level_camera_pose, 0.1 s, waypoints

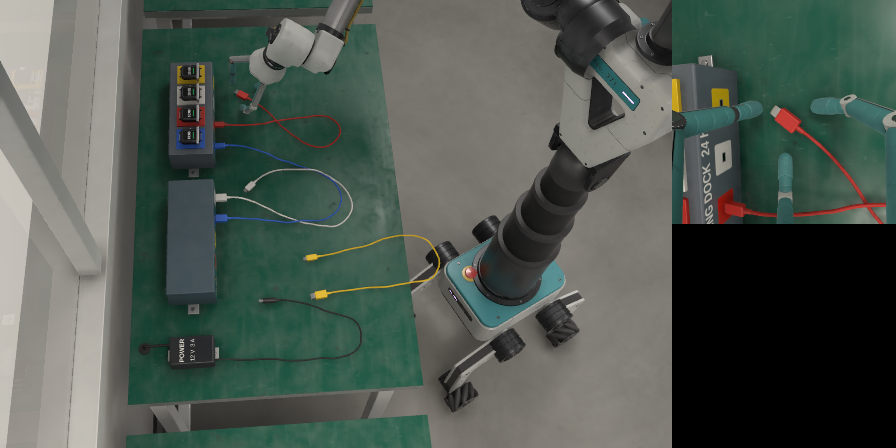R -134 1517 1114, -39 90 22, 78 44 -43, 59, tips 0 -31 200, 31 19 199, -35 22 199. Base. Camera 1544, 5 89 45, 100 -6 0
R467879529461590522578544457059t500500500i500500500m500500500 B500500500

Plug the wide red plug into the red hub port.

R467878528473595515583530454052i496497500m506495500
